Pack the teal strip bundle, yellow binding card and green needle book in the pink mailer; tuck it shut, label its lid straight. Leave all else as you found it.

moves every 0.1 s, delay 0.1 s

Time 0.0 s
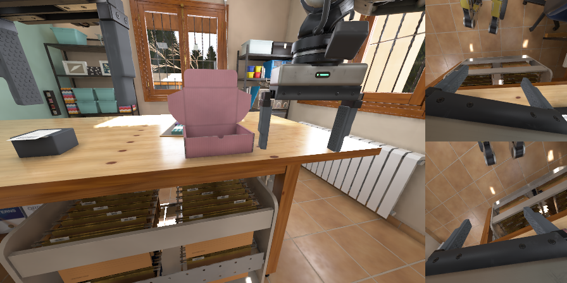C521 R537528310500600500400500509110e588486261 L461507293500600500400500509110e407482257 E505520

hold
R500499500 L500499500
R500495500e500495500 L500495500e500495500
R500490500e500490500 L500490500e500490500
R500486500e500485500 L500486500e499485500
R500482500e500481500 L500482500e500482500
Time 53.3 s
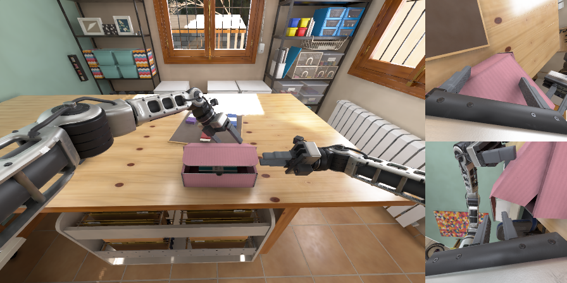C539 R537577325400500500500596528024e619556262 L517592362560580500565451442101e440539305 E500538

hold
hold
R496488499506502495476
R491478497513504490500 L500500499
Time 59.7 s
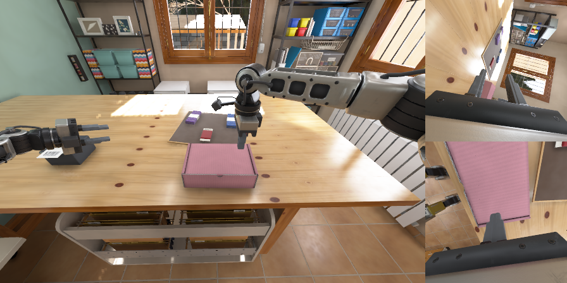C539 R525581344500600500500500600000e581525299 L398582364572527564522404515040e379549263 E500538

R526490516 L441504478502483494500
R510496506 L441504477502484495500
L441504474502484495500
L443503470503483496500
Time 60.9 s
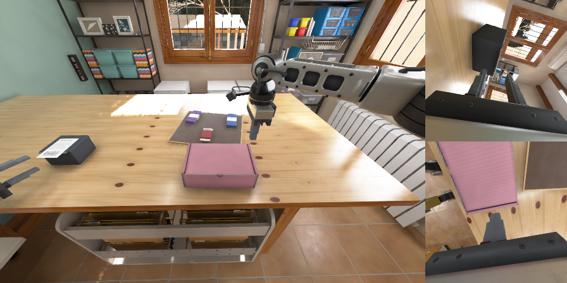C539 R534577349500600500500500600000e584524298 L345595338532512594500401512040e373552243 E500538

L501500501
L504501510
L509502521
L511503524
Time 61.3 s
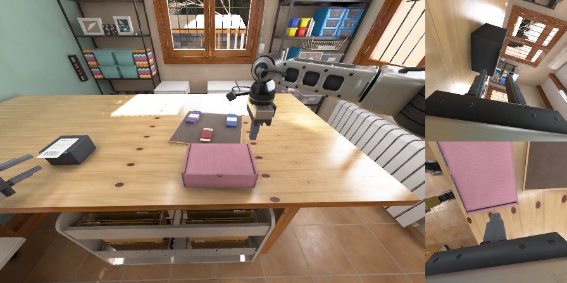C539 R534577349500600500500500600000e584524298 L346595341532512594500401512040e373553244 E500538

L509503521
L505502513
hold
hold
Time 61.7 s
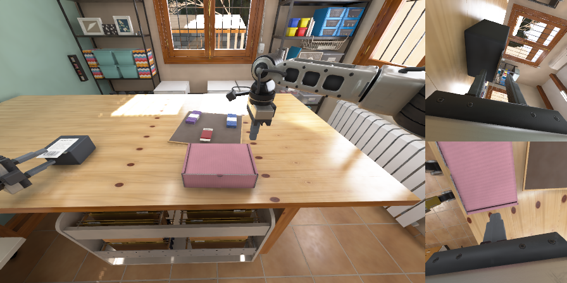C539 R534577349500600500500500600000e584524298 L349596348533512594500401512040e375556250 E500538

L500500499500500500460
hold
hold
hold
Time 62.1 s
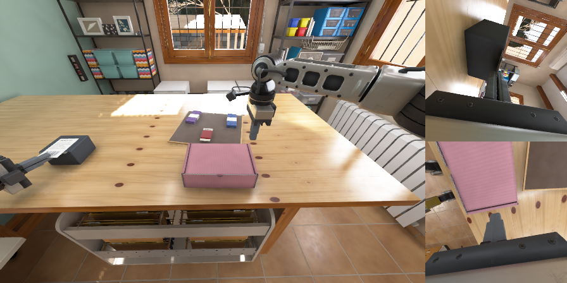C539 R534577349500600500500500600000e584524298 L349595348533511594500401512000e375556250 E500538

hold
L499498495
L500491488
L500480483
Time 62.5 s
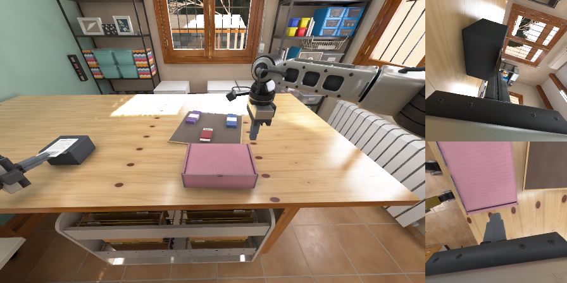C539 R534577349500600500500500600000e584524297 L350594347533511594500401512000e375555248 E500538

L500471485
L506467491
L514466494
L529473495
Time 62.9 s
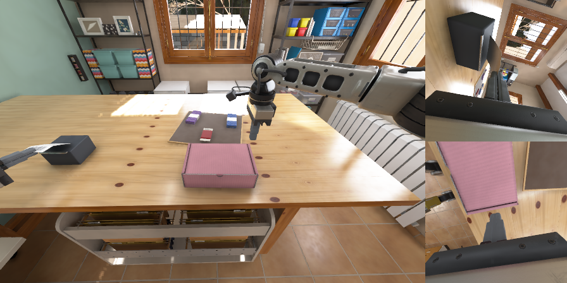C539 R534577349500600500500500600000e584524298 L351582342532512594500401513000e371544239 E500538

L544486496
L553496497500501500500
L555499498
L555499498e500494490
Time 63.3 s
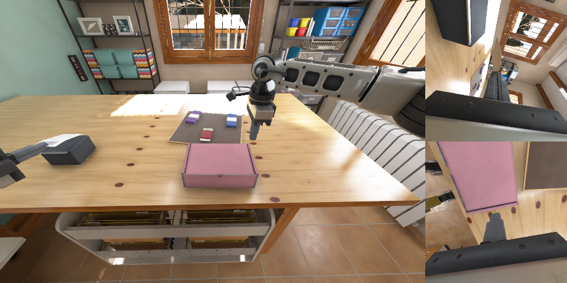C539 R534577349500600500500500600000e584524298 L370577340533512594500401513000e369532231 E500538

L555499497
L555499497501501500500
L555500497
L555499498500501500500
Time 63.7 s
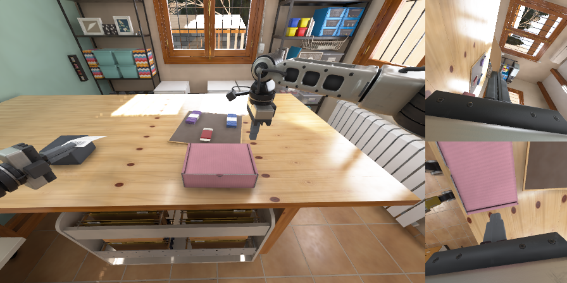C539 R534577349500600500500500600000e584524298 L393576339533511594500401512000e370530228 E500538

L554499498
L554500498
L554500498500501501500
L555500498
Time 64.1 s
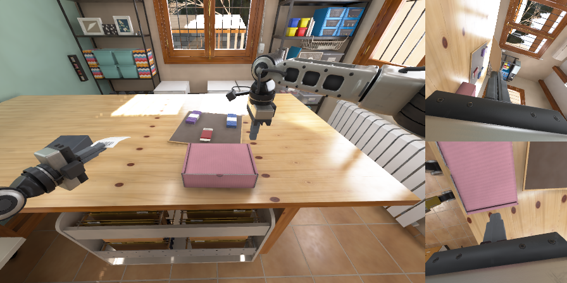C539 R534577349500600500500500600000e584524298 L417576338534512593500401513000e369533230 E500538

L554499498
L554499498
L554500497500501500500
L554500497
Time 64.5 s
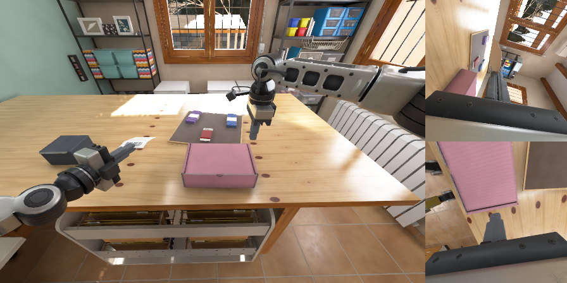C539 R534577349500600500500500600000e584524298 L441575337535512593500401512000e370542239 E500538

L554500498e516530540
L554499498e521525546
L554499498e526515553
L555500498500501500500e533507558
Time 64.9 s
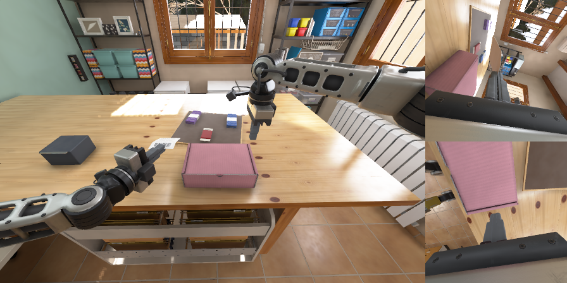C539 R534577349500600500500500600000e584524298 L464575336535512593500401512000e377555256 E500538

L555501499e540504558
L554504500e547502555
L554506501e553497552
L554507502e556497545
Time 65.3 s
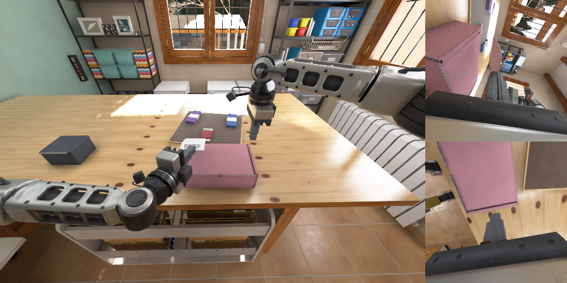C539 R534577349500600500500500600000e584524298 L488577335536512593500401512000e394557281 E500538

L552508503e554504533
L535506502
L514502500
hold
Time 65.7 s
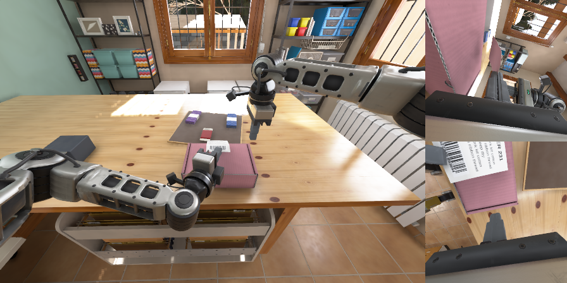C539 R534577349500600500500500600000e584524298 L505579336536512593500401512000e415558295 E500538

R500500500
R499500500 L500501500
R486500502 L500509500
R468500504500501500500 L500519500
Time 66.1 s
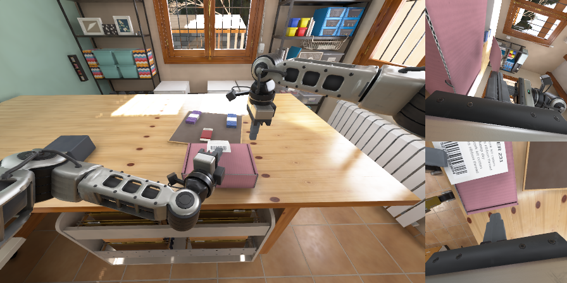C539 R533577349500600500500500600000e584524298 L505579336536512593500401512000e415558295 E500538

R458502505 L499522500
R458503505500501500500 L499519499
R464508504 L500516497
R470514503501501500500 L501514496
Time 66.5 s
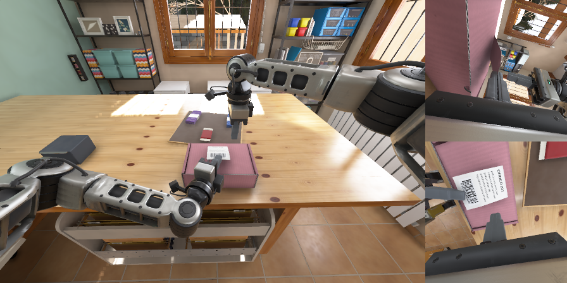C539 R516578351500600500501500600000e571525302 L505588336536512593500401512000e416563294 E500538

R476519502 L500510497
R481522501 L500504499
R489526500
R496530500
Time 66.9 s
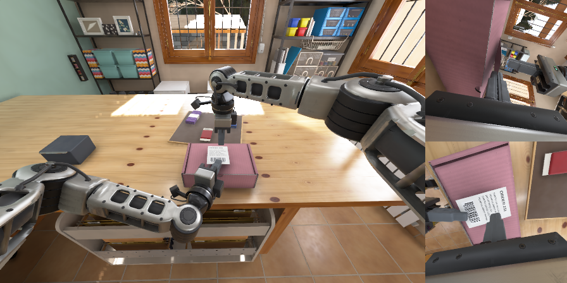C539 R506587352500600500502500600000e561529304 L505591335536511593500401512000e417565293 E500538

R500526501
R500519500 L500500500500500500514
R500510500
hold
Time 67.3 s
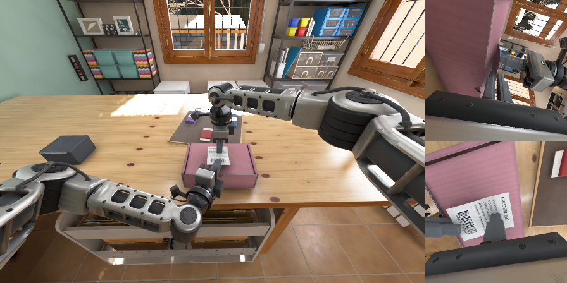C539 R506595352500600501502499600000e560534305 L505591335536512592500401512015e417565293 E500538

R500506499499500500500
hold
hold
hold
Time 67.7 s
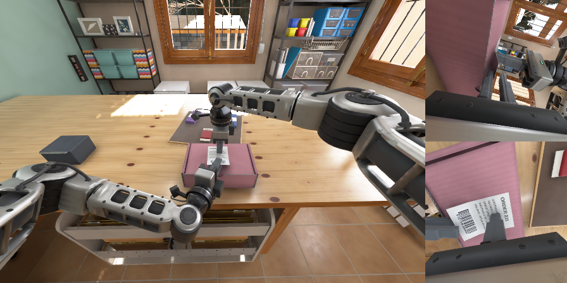C539 R506595352500600501502499600000e560534305 L505591335536511593500401512014e416565293 E500538

L497498493
L493496483
L490496477
L490496477
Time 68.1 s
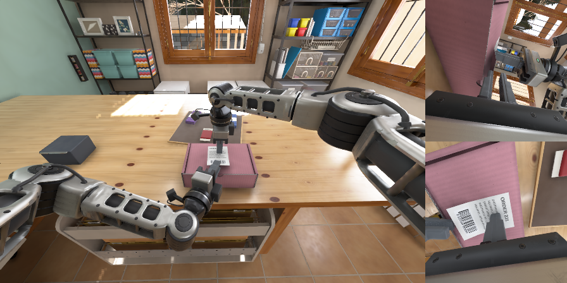C539 R506595352500600501502499600000e560534305 L503590330536512592500401512014e415565292 E500538

L494498484
hold
hold
L500500501
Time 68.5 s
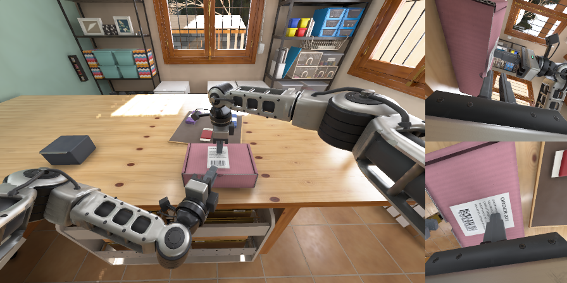C539 R506595352500600501502499600000e560534305 L501589325536512593500401512014e413567291 E500538

L498499501500500500507
R500501499 L486496505500502500500
R500495499499500500528 L471493511500505499510
R500493496 L462490514500507499500
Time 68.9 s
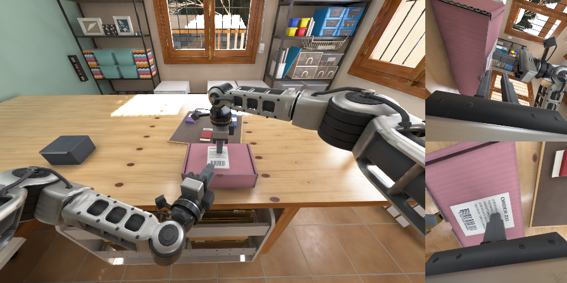C539 R506595352500600500502500600000e560534304 L497588326538511592500401512029e410565290 E500538

R500494493500500500540 L461489513500508499507
R500498491500500500528 L461488513500507499500
R500499491500500500529 L461489514500507500507
R500499491 L461489513500507499500
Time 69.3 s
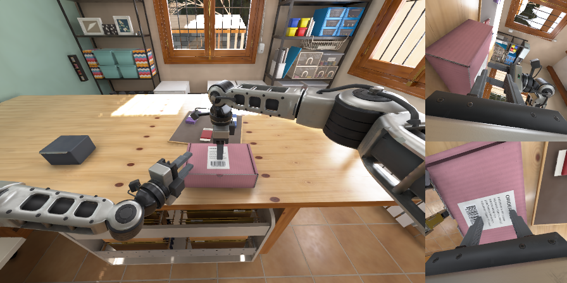C539 R506593349500600500502500600070e562533304 L480583332548511587500401512043e389552278 E500538

R500499491 L461489513500507499507
R500503494 L461489514500507499500
R500507498 L462489513500507499500
R500509500 L474494509500505500500
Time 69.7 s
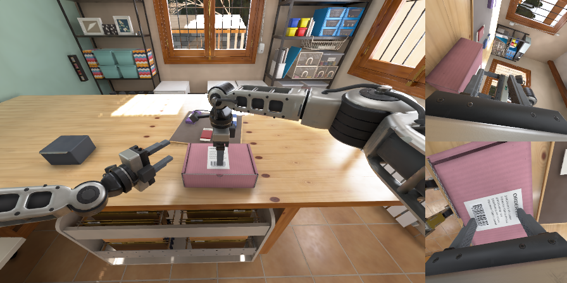C539 R506594346500600500502500600084e564532304 L463578338557510582500401512050e377544261 E500538

R500509500 L489499503
R500507500
R500505500
R502491499
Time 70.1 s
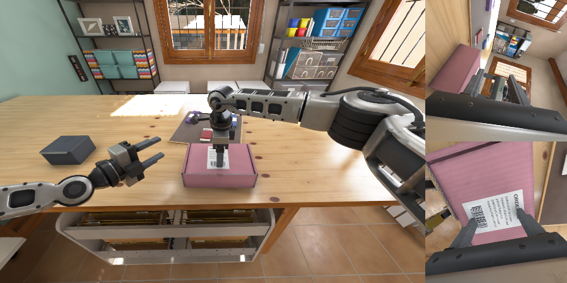C539 R506596347500600501502499600084e564533305 L459577339559510580501401512050e374542255 E500538

R505473498
R517466495e517478496
R531472491e532482492
R540481490e539489489
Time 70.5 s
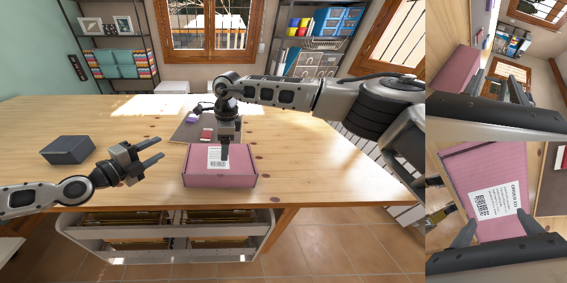C539 R511585345500600501502499600084e568528303 L459577339559510580500401512050e374542255 E500538

R543486491
R543488490
R543487490
R544488490
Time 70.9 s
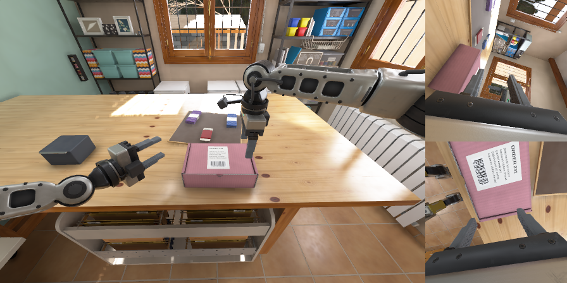C539 R529579340500600500502500600084e585524298 L459577339559510580500401512050e374542255 E500538

R544488490
R543488490
R542488490
R529491493
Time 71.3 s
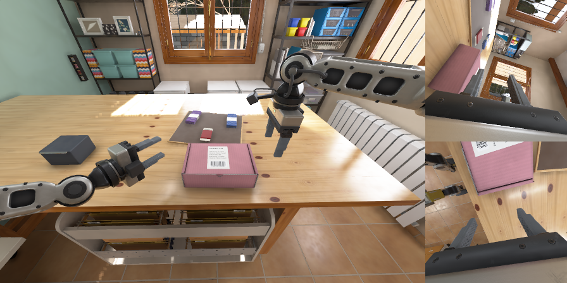C539 R548574336500600500502500600084e600523289 L459577339559510580501401512050e374542255 E500538

hold
hold
hold
hold
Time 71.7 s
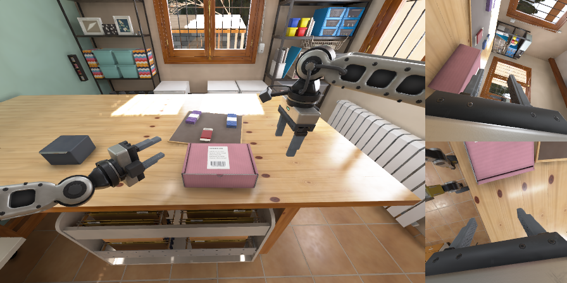C539 R553572335500600500502500600084e605523284 L459577339559510580500401512050e374542255 E500538

hold
hold
R500500500
hold
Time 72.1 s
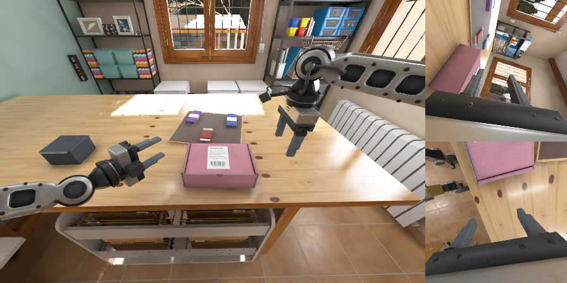C539 R553572335500600500502500600084e605523285 L459577339559510580501401512050e374542255 E500538

hold
hold
hold
hold
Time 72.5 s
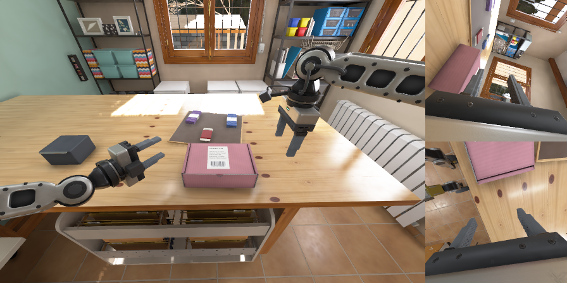C539 R553572335500600500502500600084e605523285 L459577339559510580501401512050e374542255 E500538

done
